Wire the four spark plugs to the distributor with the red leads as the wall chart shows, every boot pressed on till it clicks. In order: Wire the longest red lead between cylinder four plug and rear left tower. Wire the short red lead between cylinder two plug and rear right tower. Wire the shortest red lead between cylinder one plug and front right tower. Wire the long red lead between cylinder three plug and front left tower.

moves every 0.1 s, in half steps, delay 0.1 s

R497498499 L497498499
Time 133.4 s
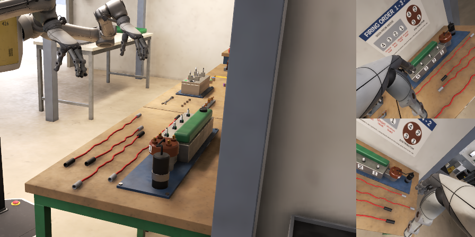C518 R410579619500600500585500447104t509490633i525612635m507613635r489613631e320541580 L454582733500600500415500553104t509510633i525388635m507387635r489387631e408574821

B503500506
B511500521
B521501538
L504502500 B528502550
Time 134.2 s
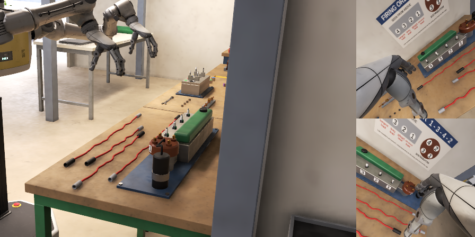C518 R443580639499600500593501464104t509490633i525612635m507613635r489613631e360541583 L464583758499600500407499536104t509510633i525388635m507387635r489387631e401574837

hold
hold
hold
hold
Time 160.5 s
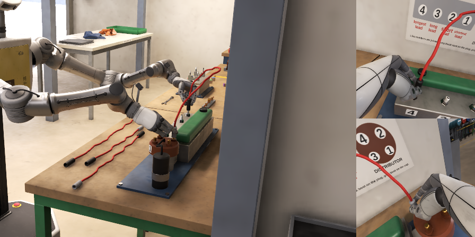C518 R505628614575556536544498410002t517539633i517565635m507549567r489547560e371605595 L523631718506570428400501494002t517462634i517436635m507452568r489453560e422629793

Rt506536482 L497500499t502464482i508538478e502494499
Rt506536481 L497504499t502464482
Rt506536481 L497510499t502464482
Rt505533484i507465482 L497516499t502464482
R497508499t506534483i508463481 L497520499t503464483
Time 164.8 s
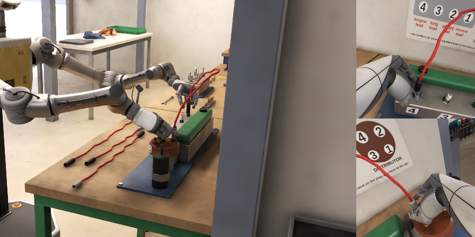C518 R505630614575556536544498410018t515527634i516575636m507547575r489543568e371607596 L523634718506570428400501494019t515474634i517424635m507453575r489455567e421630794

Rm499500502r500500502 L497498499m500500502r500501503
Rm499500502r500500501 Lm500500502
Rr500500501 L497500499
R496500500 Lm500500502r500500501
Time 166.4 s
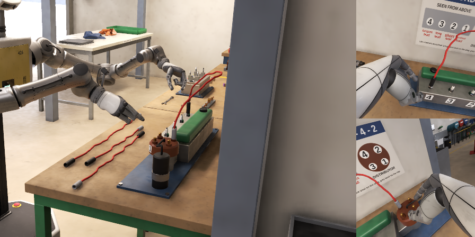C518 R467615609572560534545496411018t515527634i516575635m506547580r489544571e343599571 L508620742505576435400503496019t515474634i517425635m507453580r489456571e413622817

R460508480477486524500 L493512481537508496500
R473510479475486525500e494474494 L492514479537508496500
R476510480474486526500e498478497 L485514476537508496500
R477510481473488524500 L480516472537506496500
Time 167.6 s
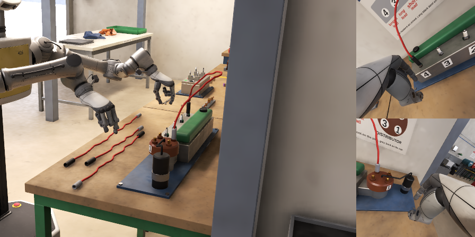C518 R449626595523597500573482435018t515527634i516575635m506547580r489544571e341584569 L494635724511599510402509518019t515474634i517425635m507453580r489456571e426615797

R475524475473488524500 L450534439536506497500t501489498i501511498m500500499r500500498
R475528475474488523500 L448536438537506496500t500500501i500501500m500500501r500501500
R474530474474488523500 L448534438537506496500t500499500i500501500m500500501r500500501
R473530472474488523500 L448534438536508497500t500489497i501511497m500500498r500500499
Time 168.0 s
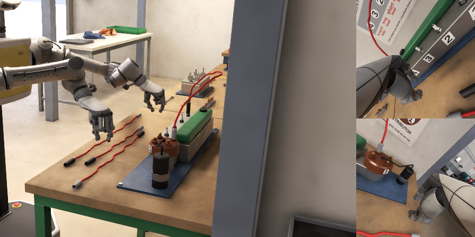C518 R443632589507598481582484445018t515527634i516575635m506547580r489544571e341582569 L483642711515592536403506525012t515470634i517429635m507453580r489457571e430617781

R471532473474488523500 L449536440536508497500t500501500i500499500m499500500r500499500e510504414
R470536471473488521500 L451534443533506496500m500500501e506502414
R470540471473488521500t500502500i500498500 L457530449528504497500t499507502i499493502r500500501e501504422
R469542470473488524500t500504499i500496499 L468522463522504498500
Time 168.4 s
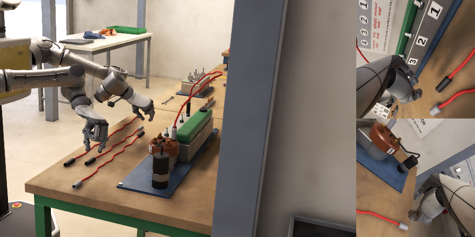C518 R436640581493592462589488456018t515527634i516575635m506547580r489544571e341582569 L473649699520579558405502530012t515470634i517429635m507453580r489456571e431618764

R469542470473488524500t500499500i500499500 L480512479513504499500
R469540470474490523500t500499500
R474536474478490518500t500509498i501490498m500500499r500500499
R481526481484492512500t502520495i503480494m500500497r500500497
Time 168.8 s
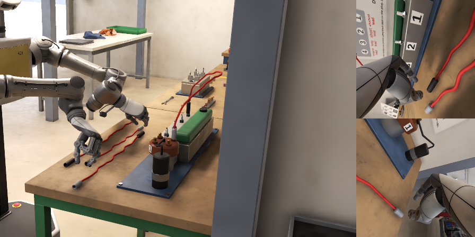C518 R430649573482581444594497465016t515528634i517574635m506547580r489544571e341583569 L470652695522574564405500532014t515471634i517428635m507453580r489456571e431618760

R486514490491496508500t499497501i499502501m500500499r500500499 L498498501500500500500
R493504497t498492503i498509503m500501502r500500501
R498500501498500501500t498490503m500500502r500500502
Rm500500501
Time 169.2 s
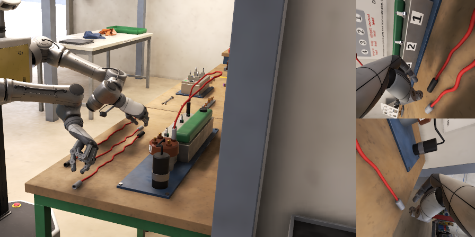C518 R427652571480577439595500468012t515530634i517571636m507547579r489544570e341584569 L470652695522574564405500532014t515471634i517428635m507453580r489456571e431618759

hold
hold
hold
R498496504 L499500506
hold
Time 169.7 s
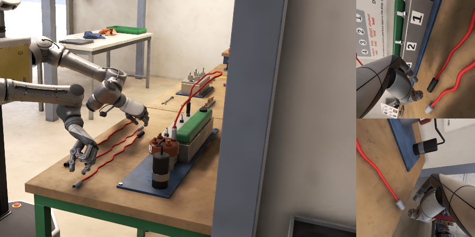C518 R427652571480576439595500468013t515529635i516572636m507547580r489544571e341584569 L470652695522574564405500532014t515471634i517428635m507453580r489456571e431618760

hold
R499496503
hold
L498500501
R499504503 L499506503
R499514503 L499516503
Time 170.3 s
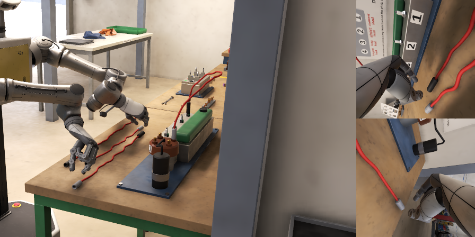C518 R427652571480576439595500468013t515529635i516572636m507547580r489544571e341584569 L470652696522574564405500532014t515471634i517428635m507453580r489456571e430619760

R499528503 L499528503
R499538503 L498538501
R499538503 L499538503
R499532503t501502500i500498500 L499532503t500498500
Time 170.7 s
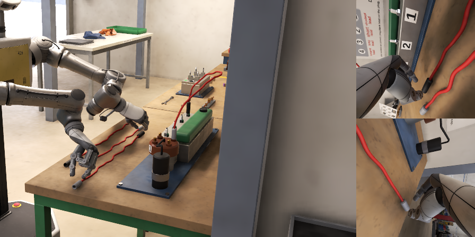C518 R428659571479576439595500468013t515529635i516572636m507547580r489544571e343588570 L470659696522574564405500532014t515471634i517428635m507453580r489456571e429622760

R498522501t501506500i500495500 L498524501t501495500i500504500
R497516502t501506500i500494500 L497518502t501495500e499502498
R498510504t501506500i501493500 L498510504t501495500i500505500
Rt501505500i501493500 L499502503t501496500i500505500
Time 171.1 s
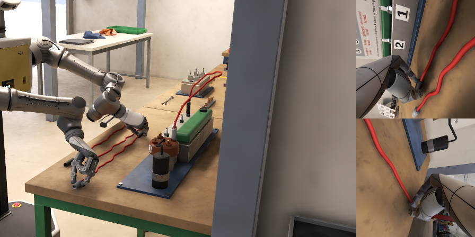C518 R428664571479576439595500468006t516535635i517567636m507547580r489544571e343590570 L470664696522573564405500532008t516466634i517432635m507453580r489456571e429624760

Rt501511496i502489496 Lt501496500i501505500
Rt503525490i505475489m500500497r500500497 Lt500497499i500503499
Rt505538481i508463479 Lt502482494i503518494m500500498r500500498
R498504504t505538481i504463479m500500496r500500497 Lt504468486i506531485m500500496r500500497
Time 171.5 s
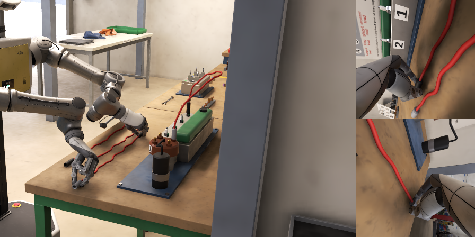C518 R428663571480576438595499468002t516537634i524564636m507547578r489544569e343590570 L470664696522574564405500532005t516465634i517434636m507453580r489456571e429624760

Rt505538481i501463479m500500497r500500497 Lt503470487i505529487r500500497
Rt505538481m500500497r500500497 Lt504467485i506531484m500500497r500500497
Rt504538481m500500497r500500497 Lt504464483i506534482m500500497r500500497
Rt504538481i507462479m500500497r500501497 Lt504463481i506536480m500500497r500500497
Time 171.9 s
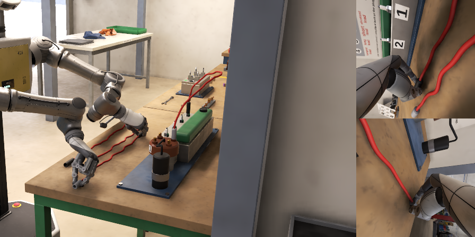C518 R428664571480576439595500468002t516537634i517564635m507547574r489544566e343590570 L470664696522574564405501532002t516463634i518436635m507453576r489456567e429624760

R499490503502500499500t503538481m500500497r500501497 L497494499497498502500t505463481m500500497r500499497
R501478506508502497500t503538481m500500497r500501497 L497482495492498503500t505463481m500500497r500499497
R503454512515502493500t502534484i506466482m500500497 L495456491485498502500t504468485i506532484m500500497r500499497
R502428518521504489500t500526489i504473487m500500497r500501498 L493432488478496502500t503475490i504525489m500500497r500499497
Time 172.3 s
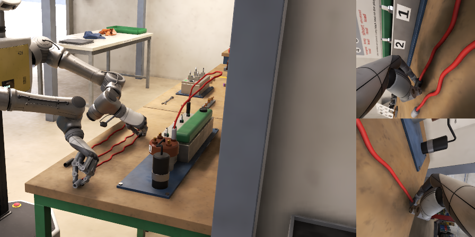C518 R428661572480579442595500467002t516537634i518564635m507547570r489545562e341587569 L470662695521576561405501531002t516462634i518436635m507453572r489455563e429623761

R505414523527506486500t499518493i503481492m500501497r500501498 L493420488472494503500t502483494i503517493m500500497r500499497
R509414523530506484500t498519493r500501499 L495420489469492503500t502483494i503517494m500500497r500499498
R514422519532506483500t499524491i502478491r500501500 L500426488467492504500t502483494m500499498r500499499e507484507
R516432518532506483500t499528489i503474488m500501500 L502434492466492502500t502482494i503518493e506484510
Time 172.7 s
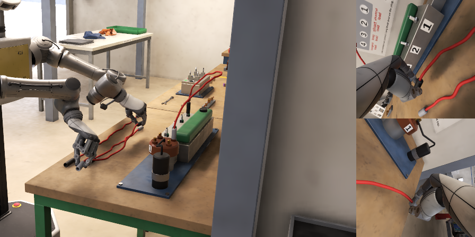C518 R430644577488591460593496464004t516536634i519563635m507548567r489546560e335580566 L469646691516588544404505526003t516463634i517435635m507453568r489454560e430619763

R519442519532508483500t500532486i505470485 L506444499468490501500t502483494
R520448518531510481500t500536484i505467483m500500501 L509452504468490501500t502483494
R519456516529510482500t499532486i504470485 L513460506467490499500t502483494i502517494
R521462515529508482500t497526490i504475489 L514466508467488499500t502483494
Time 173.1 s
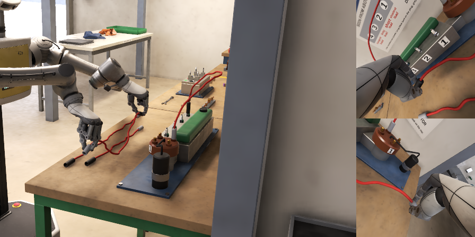C518 R435633581499598482590493456003t516536634i518563635m507549567r489547560e332578565 L470635689513597521402509518004t516463634i518435635m507452568r489453560e430619767

R522466517530508479500t495519493i502482493m500501500 L515470509467488499500t502483494
R524466516530510479500t495519493 L515470509467488499500t502483494
R522466517531510481500t495522492i502479491 L514470510467490499500t502483494
R522466517531510481500t494520493i503480492 L514472510467490499500t502483494
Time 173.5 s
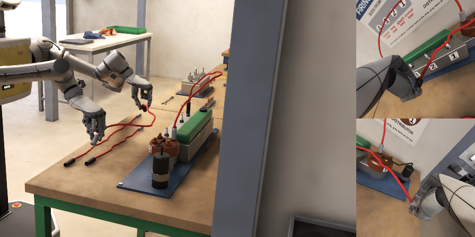C518 R441626585513599504585491448004t516536634i517564635m507549567r489547560e331580564 L474628689512599498401512506004t516463634i517435635m507452568r489453560e429623771

R521466515530510479500t495524491i505476490m500499500 L515472509467488499500t502483494
R521466515528508480500t494520493i504480492 L514472508468488501500t502483494
R522468517528508480500t494520492 L512472509469488500500t502483494
R522468517530510479500t494519493i504481493 L514472510468488498500t502483494e491516515
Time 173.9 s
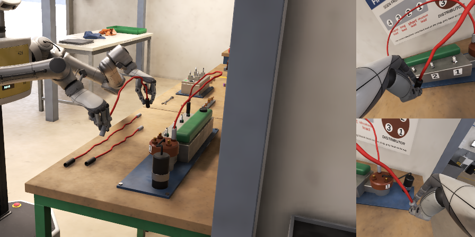C518 R447618589528593524580491441004t516536634i517563635m507548567r489547560e329582564 L477622690512596474401511495004t516463634i517435635m507452568r489453560e427627774

R522468517531510481500t494522492i503479491 L515472509467488499500t502483494
R522468517529510482500t494519493i501482493 L512472509467490499500t502483494
R528470518528510480500t494519493i500483493 L513474506467490499500t502483494
R534474517528510480500t494519493 L514474508467488499500t502483494
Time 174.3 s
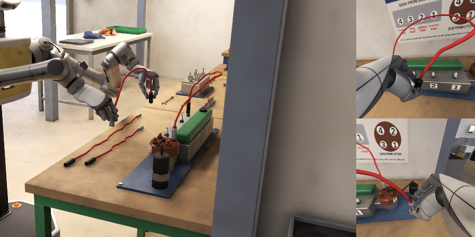C518 R453611593542581540574495433004t516535634i519563635m507548567r489547560e330586564 L481616691515587453402509484004t516463634i517435635m507452568r489453560e424631776

R549484514528514480500t494522492i502480492 L518480506467486499500t502483494
R565496514524518482500t495526490i503476489 L521486499468484498500t502483494
R576508509518520487500t495530488i503472487 L530498491473480498500t502480493i504520492
R583518505511520488500t496534485i505468483 L539510483476478499500t502476491i504524490
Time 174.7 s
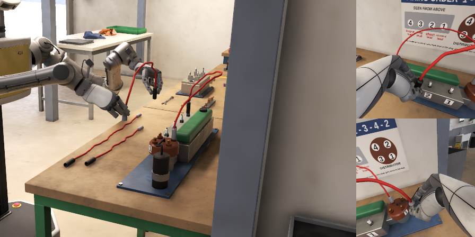C518 R466608596557566549566499425004t516535634i517563635m507548567r489547560e339591568 L486612690522573436404504472004t516463634i517435635m507452568r489453560e421637773

R585526501505520492500t497538482i507464480 L546526472480474498500t503472488i505528487e489522460
R584532499501518497500t497540480i505464479 L550540462486472497500t503468486i506531485
R577532502499516498500t497540480 L548544456493476497500t504465483i507534482
R569532509499514498500t497539481i506463479 L543542452499482498500t505463481i508536480
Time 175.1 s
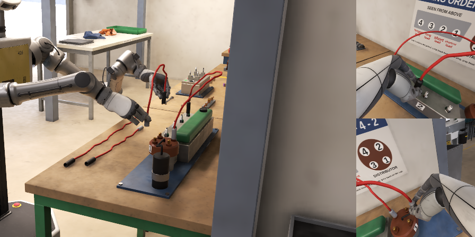C518 R485615595565562545556501417003t516536634i518563635m507548567r489547560e354595577 L497618683534565432411500454003t516463634i517436635m507452568r489453560e419641763

R560528517t496539481 L534532453499488498500t504463482
R551524525497506499500t496539481 L529524456t504464482
R538518523t496539481 L523516465t505464482
R529512520t495539480 L514508473t505464482e507486477
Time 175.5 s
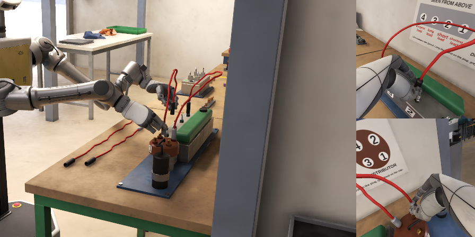C518 R498621599567561541552501414003t516536634i518563635m507548567r489547560e365597587 L505625673539564434414499448002t516462634i517436635m507452568r489453560e419639753

R515506512t495539480i506463478 L507504484t504464482i507535481
Rt493535484i505466482 Lt503472488i506529487m500499499
Rt492527489i504474488m500501499r500501499 Lt502480492i504521491r500499499
R497496502500500500500t493519493i502482493 L497496502t501484495i503517494
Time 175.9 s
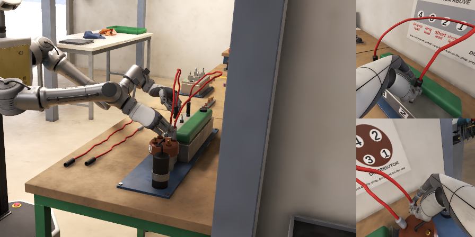C518 R501623601568562540551500414003t516536634i518563635m507548567r489547560e367597589 L507626670540564434415500448003t516462634i517435635m507451567r489453560e420638752

Rt494519493 Lt501484495
Rt494519493m500500501r500499500 Lt501483494r500500501
R497498502t494520493 Lt502482494m500500501
R496502500502500499500t494520493 L497500502501500502500t502482494r500501501
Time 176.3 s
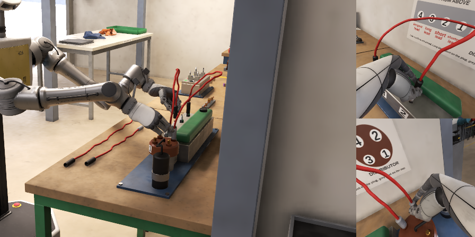C518 R501622601568562540551500414004t516535634i517563635m507549567r489547559e367597589 L507626670540564435415500448004t516463634i517435635m507451567r489453559e420638752

R494508499t494520493r500500501 L496506500502500503500t502483494
R494516499502500499500t494520493 L497512499502500503500t502483494
R496520500t494520493 L498516501t502483494
R497520502t494520493 L498516501t502483494
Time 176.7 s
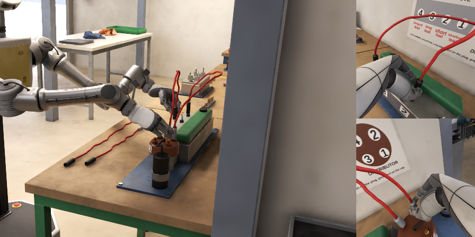C518 R501625600568561541551501414004t516535634i518563635m507549567r489547560e366599588 L507628670538566435415499448004t516463634i517435635m507451567r489454560e420639752

R498514504t494520493 L497512502t502483494
R498508501t494521493 L497506502t502483494
R498506501501500502500t495525491i504477490 Lt502483494
Rt495529489i504473488 Lt502483494
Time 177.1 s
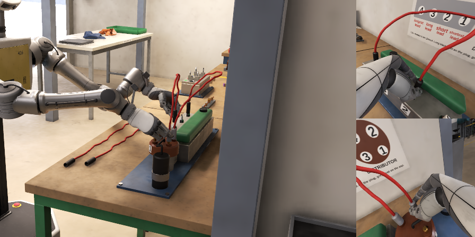C518 R501627600568560541551501414004t516535634i517563635m507549567r489547560e366600589 L506631670538566435415499448004t516463634i517435635m507451567r489454560e419640752

Rt496532486i506469484 L501500502t502483494
Rt496536483i506466481 Lt502483494
Rt497540480i505464479 Lt502483494
Rt497540481 Lt502483494
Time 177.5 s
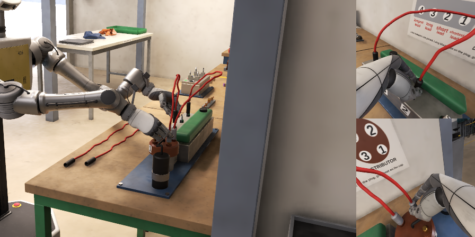C518 R501628600568560542551502414004t516536634i518562635m507549567r489547560e366600589 L507631670538566435415499448004t516463634i517435635m507451567r489454560e419640752

Rt496539481 L498498501t502483494
Rt496539481 Lt502483494
Rt496540481 Lt502483494
Rt496539481 L498500501t502483494
Rt495539481 L498504501t502483494
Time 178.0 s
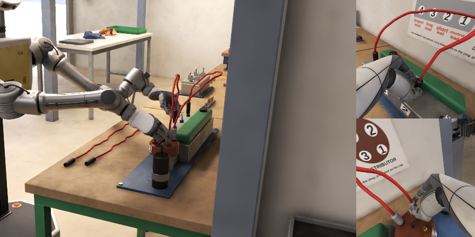C518 R501628600568561542551502414004t516536634i519562635m507549567r489547560e366600589 L507631670538566435415499448004t516463634i517435635m507451567r489454560e419640752

Rt495540481 L498510501t502483494
Rt495540480 L498514501t502483494
R498506501t494539480 L498522501t502479492i503521492
R499516503t494539481 L498528501t503475490i504525489
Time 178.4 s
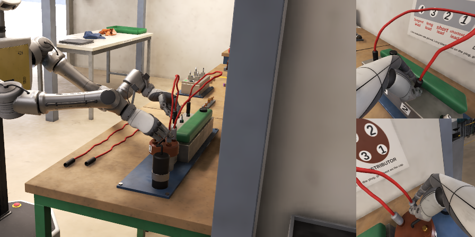C518 R500628600568561542551502414003t516536634i519562635m507549567r489547560e366600589 L506633670538566435415499448004t516463634i517435635m507451567r489454560e418642752

R498526501t494539481i505463479 L500530500t503471488i505528487
R500534500t494538481 L501532502t504469486i505532484
R501536502t494539481 L503530501t505466483i502535481
R501534502t505539481i506464479 L504528500t504464482i504537480
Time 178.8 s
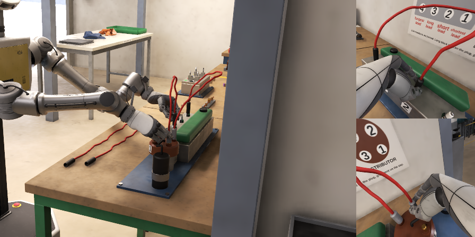C518 R500630600569560542552501414003t516537633i519563635m507549567r489547560e367602589 L506636670539565435414499448003t517462633i519435635m507451568r489454560e417643753

R500522500t505538481 L503520501t504464482i506536480e501500502
R502514499t505538481i506463479e503512505 L503512501t504464482e504494500
R500506500t505538481 L503502501t505464482e505494497
R500498500t505538482 L500494500t504464482e506492494
